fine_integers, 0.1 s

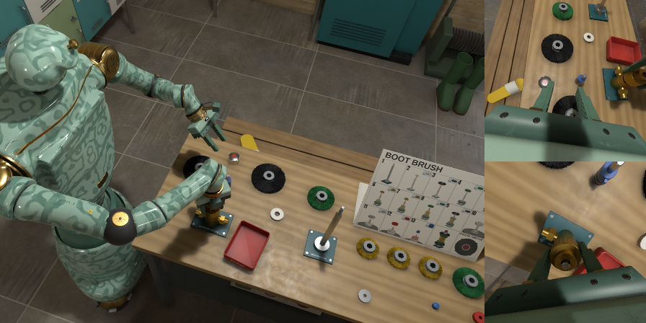R 522 42 872, -1 1 -100, 75 66 1, 52. L 464 262 931, 63 -10 -77, -16 -99 0, 42. Base. Camera 741 -520 1994, -13 56 -82, 95 31 6
52156,4163,87184,-12880,-28531,-174,5239,46408,26161,93076,28989,-2344,10456,4231,0,0,0

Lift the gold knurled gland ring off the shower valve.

52225,4129,87134,-12835,-28546,-195,1725,46421,26152,93091,28987,-2344,10462,4231,6,-8,1
